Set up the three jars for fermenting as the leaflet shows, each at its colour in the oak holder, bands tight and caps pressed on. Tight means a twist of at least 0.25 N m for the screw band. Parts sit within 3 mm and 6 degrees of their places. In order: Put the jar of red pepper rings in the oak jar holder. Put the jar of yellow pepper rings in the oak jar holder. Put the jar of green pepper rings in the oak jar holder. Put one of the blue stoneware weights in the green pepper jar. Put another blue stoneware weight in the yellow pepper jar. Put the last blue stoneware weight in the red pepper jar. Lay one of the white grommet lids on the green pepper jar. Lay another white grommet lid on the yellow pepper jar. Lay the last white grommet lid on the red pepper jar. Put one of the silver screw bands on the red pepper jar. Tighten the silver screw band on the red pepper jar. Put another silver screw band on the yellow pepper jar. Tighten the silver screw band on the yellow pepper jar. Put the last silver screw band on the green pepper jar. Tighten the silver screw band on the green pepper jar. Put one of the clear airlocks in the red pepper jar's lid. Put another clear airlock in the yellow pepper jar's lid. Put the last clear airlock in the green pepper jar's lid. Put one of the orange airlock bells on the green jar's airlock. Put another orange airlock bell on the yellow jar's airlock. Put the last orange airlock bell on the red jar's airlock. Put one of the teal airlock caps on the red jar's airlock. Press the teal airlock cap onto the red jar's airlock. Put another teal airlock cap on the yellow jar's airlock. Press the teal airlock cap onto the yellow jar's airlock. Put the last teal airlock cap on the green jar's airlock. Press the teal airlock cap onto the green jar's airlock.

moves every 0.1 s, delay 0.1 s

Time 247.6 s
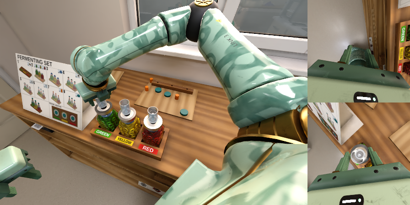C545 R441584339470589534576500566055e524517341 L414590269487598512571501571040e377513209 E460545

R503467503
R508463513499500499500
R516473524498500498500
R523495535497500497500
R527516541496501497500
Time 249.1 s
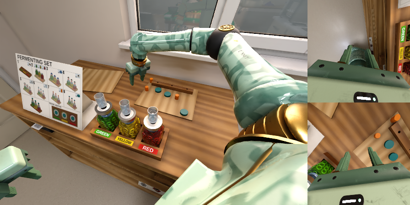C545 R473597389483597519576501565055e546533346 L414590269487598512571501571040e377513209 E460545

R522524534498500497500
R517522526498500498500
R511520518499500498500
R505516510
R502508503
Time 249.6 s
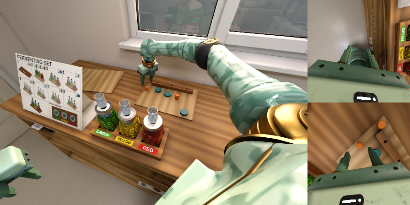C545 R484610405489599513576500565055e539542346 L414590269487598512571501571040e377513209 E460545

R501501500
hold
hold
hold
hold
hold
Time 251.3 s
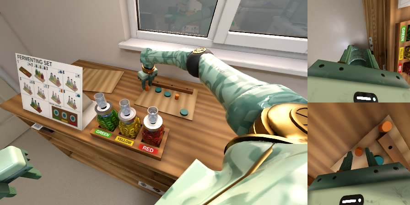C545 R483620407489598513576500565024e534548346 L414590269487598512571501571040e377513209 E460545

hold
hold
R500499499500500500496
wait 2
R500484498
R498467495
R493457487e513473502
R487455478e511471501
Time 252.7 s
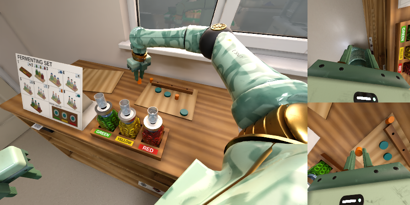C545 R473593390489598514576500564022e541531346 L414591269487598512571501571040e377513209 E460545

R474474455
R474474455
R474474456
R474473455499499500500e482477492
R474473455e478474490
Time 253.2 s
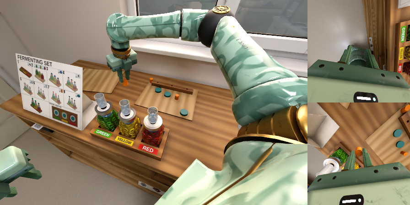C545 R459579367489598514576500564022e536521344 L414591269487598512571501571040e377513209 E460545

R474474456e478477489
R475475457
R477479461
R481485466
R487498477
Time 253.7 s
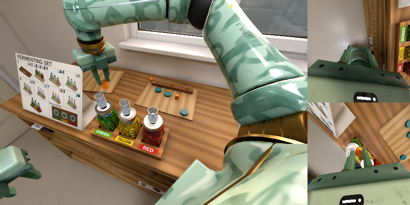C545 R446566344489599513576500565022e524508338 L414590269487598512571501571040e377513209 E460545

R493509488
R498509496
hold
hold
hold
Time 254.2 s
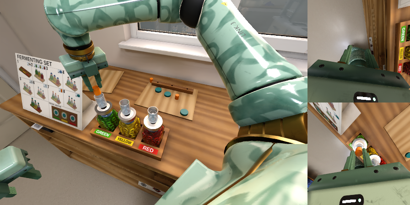C545 R442567337489599513576500565022e520508337 L414590269487598512571501571040e377513209 E460545

hold
hold
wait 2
R500502499
R500506499
R501510499
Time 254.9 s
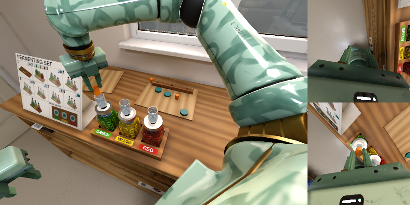C545 R442567338489599513576500565022e520508337 L414590269487598512571501571040e377513209 E460545

R501511500
R501511500
R500511499
R500509499
R501506500
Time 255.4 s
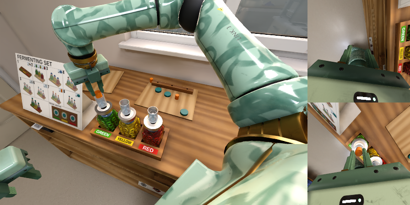C545 R442573337489599513576500565022e520511338 L414590269487598512571501571040e377513209 E460545

hold
hold
hold
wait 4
R500500499500500500518
hold
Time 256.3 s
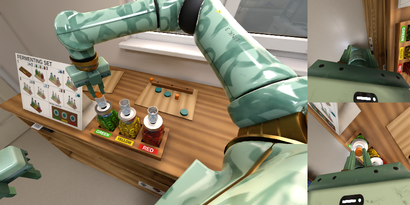C545 R442575338489599513576500565022e520512338 L414590269487598512571501571040e377513209 E460545

hold
R500499500
hold
hold
R503494503
R507484511501500501500
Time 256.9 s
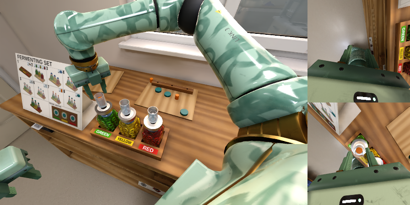C545 R442575338489599513576500565040e520512338 L414590269487598512571501571040e377513209 E460545

R514485523503502502500
R521498535504503503500
R525512542505504504500
R527518545506504504500
R527519545506504504500
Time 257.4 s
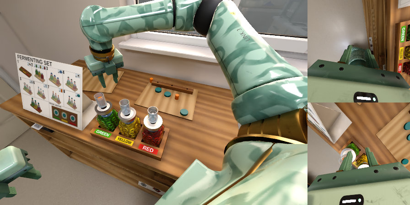C545 R451574354484597520579500562040e530513341 L414590269487598512571501571040e377513209 E460545

R526519545506504504500
R526520545506504504500
R527520545506504504500
R527519545506504504500e523515502
R526518544507504504500
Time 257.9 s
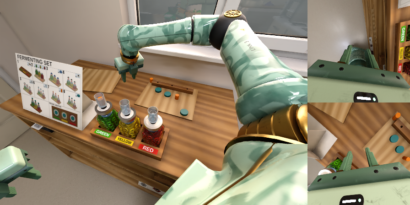C545 R465585378479593531583500556040e546524345 L414590269487598512571501571040e377513209 E460545

R526518544507504504500
R527519545506504504500
R527519545506504504500
R526519545507505504500
R526519544507505503500
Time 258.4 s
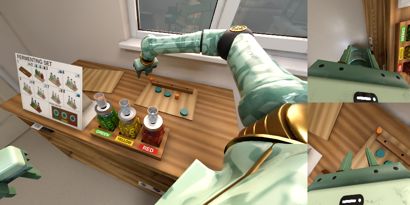C545 R479595403476587542587500549040e555532345 L414590269487598512571501571040e377513209 E460545

R526519544507504503500e503512499
R523521539507503503500e499512500
R518523532506503503500
R513523522504503502500
R507520513
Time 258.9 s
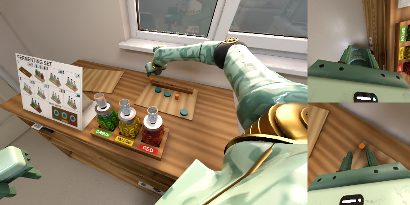C545 R491607423475581553590500543040e555540345 L414590269487598512571501571040e377513209 E460545

R502514505
R500507501501500501500
hold
hold
hold
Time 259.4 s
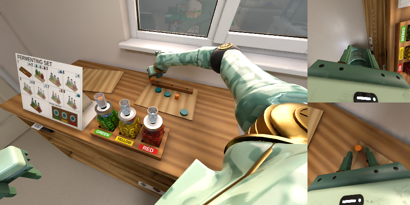C545 R493613426474580554590500543040e553544346 L414590269487598512571501571040e377513209 E460545

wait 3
R496508505
R492517510
R492518511
R495513509
R498506505
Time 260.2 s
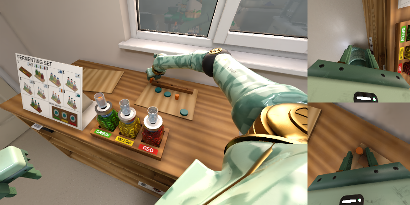C545 R490618429474580554590500543040e547549346 L414590269487598512571501571040e377513209 E460545

hold
hold
hold
R501499499500500500479
hold
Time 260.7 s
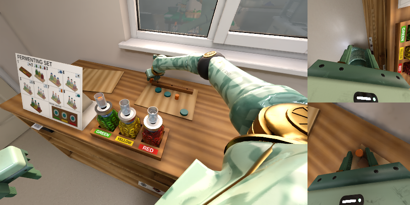C545 R490620430474580554590500543040e544551346 L414590269487598512571501571040e377513209 E460545

hold
R500500500
hold
hold
R499484497
R498468493500498500500
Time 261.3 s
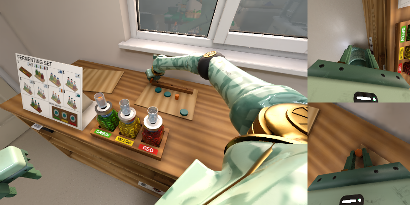C545 R490620430474580554591500543022e544550346 L414590269487598512571501571040e377513209 E460545

R496462483500491500500e525476500
R493465473500484500500
R491469465499481500500
R490474460499481500500
R489477458499480500500
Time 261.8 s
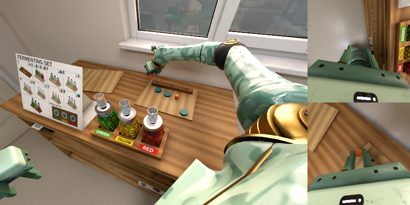C545 R487603420465580549581500559022e557541345 L414590269487598512571501571040e377513209 E460545

R489479456500480500500
R489481455499480500500
R489481456499480500500
R489481456499480500500
R489480455499480501500
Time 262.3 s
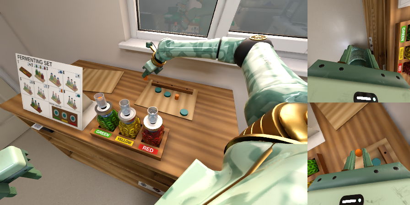C545 R481592397450580533555500583022e570537341 L414590269487598512571501571040e377513209 E460545

R490480454499480501500e511493495
R490480455499480500500
R490480455500480500500
R490481455500480500500
R491480455499480500500
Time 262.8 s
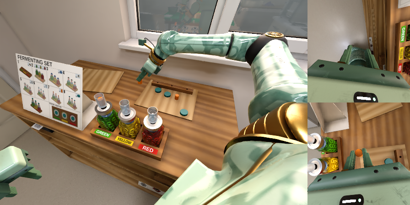C545 R476582374441580514523500597022e575535339 L414591269487598512571501571040e377513209 E460545

R491480455499480500500
R491480454499480500500
R491480454499480500500
R491480454499480500500
R491480455499480500500
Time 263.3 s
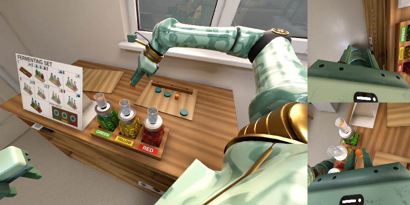C545 R472571350441580492487500599022e575532339 L414591269487598512571501571040e377513209 E460545

R492483456499481500500e489490504
R493488460500482500500
R495499472500488500500
R497509485
R499509495
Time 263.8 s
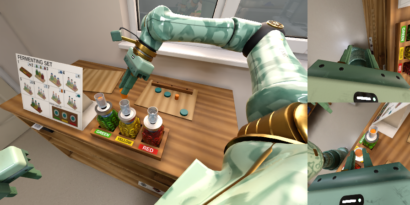C545 R468565330446581475457500590022e569529341 L414591269487598512571501571040e377514209 E460545

hold
hold
hold
hold
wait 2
R500500498
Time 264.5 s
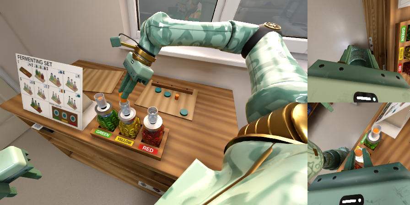C545 R467568328446580474457500590022e569530341 L414591269487598512571501571040e377514209 E460545

R500501498
R500503498
R500505499
R500510499
R500514500
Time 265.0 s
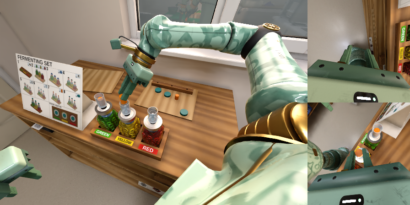C545 R467569328446580474457500590022e569530341 L414591269487598512571501571040e377514209 E460545

R500513500
R501509500
R501505499
hold
hold
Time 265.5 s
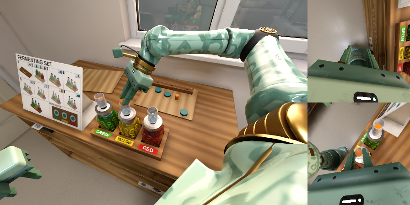C545 R467575328446580474457500590022e569533341 L414591269487598512571501571040e377514209 E460545

hold
hold
hold
hold
R500499499500500500518
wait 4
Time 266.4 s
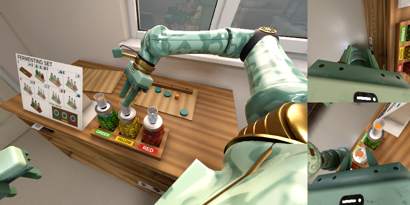C545 R467574328446580474457500590040e569533341 L414591269487598512571501571040e377514209 E460545

hold
R505498505500502499500
R513495514501506498500
R523500524503512495500
R532512531503519491500
R537522536503522489500
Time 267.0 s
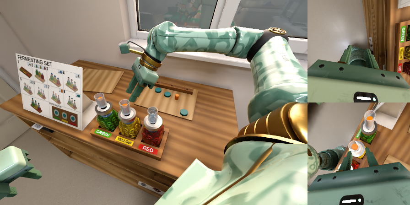C545 R474575335448584483469500595040e574532340 L414591269487598512571501571040e377514209 E460545

R539524538502523488500
R540525539501524488500
R540525538500525488500
R540525537499524487500
R540525537498524487500
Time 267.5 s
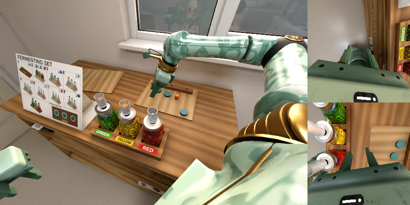C545 R495588355464593504512501599040e584535334 L414591269487598512571501571040e377514209 E460545

R541525537498524488500e503499499
R541525536497524488500e500499500
R540523535495524489500
R540524534494524489500
R537523532494523490500
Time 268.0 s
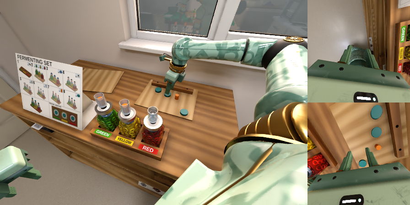C545 R516600374487599507554501584040e585536333 L414590269487598512571501571040e377513209 E460545

R532522527495521492500
R524520520496516494500
R516519513497510496500
R508514507498505498500
R503506503
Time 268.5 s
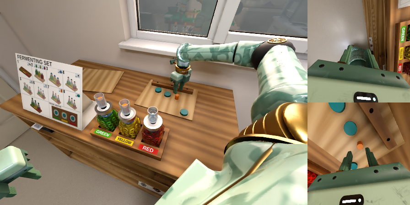C545 R530612386500600500576500565040e580538337 L414590269487598512571501571040e377513209 E460545

hold
hold
hold
hold
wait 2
R500509500
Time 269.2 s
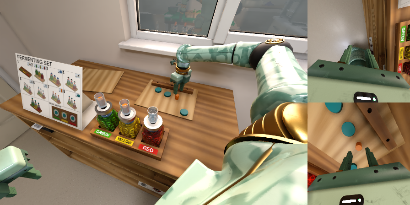C545 R530612386500600500576500565040e580538337 L414590269487598512571501571040e377513209 E460545

R499518501
R499518501
R500513501
R500507500
R500502499
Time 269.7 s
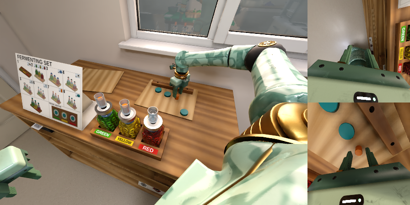C545 R530620387500600500576500565040e577540338 L414590269487598512571501571040e377513209 E460545

hold
hold
R500499500500500500479
hold
hold
hold
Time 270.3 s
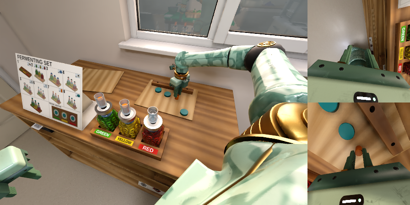C545 R529620387500600500576500565022e577540338 L414590269487598512571501571040e377513209 E460545

R500500499500500500496
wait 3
R498486495
R494472488
R488465477
R484466468
R481466463e507489496
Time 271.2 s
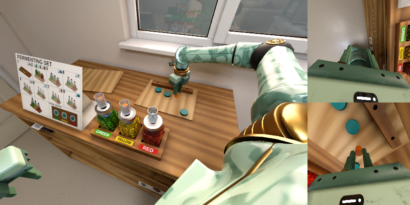C545 R527611382500600500576500565022e581538336 L414590269487598512571501571040e377513209 E460545

R479467461e506488496
R479467460
R479468459
R479468460
R479467460
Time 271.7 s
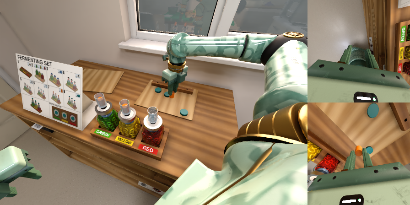C545 R516594362500600501576500565022e583533335 L414591269487598512571501571040e377513209 E460545

R479467460
R479467459
R479467460
R479467460499499500500
R479468460e478471503
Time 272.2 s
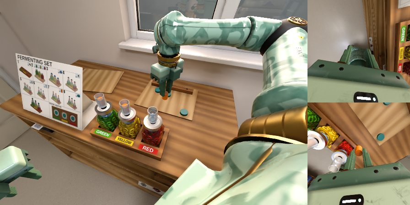C545 R505576341500600501576500565022e577525337 L414590269487598512571501571040e377513209 E460545

R479470460e476468501
R481479462
R483490467
R489504479
R495513491
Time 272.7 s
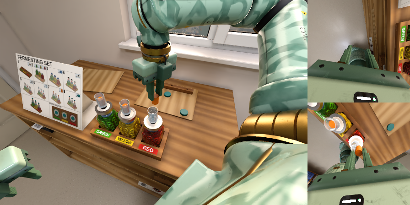C545 R495564321500600501576499565022e565511338 L414590269487598512571501571040e377513209 E460545

R499511498
R501504499
hold
hold
hold
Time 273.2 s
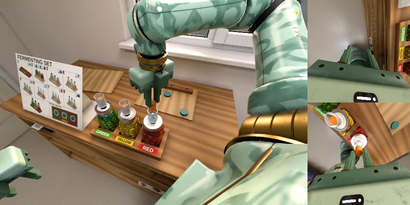C545 R494568319500600500576500565022e564512339 L414590269487598512571501571040e377513209 E460545

R500500500
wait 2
R500502500
R500505500
R500509500
R500512500
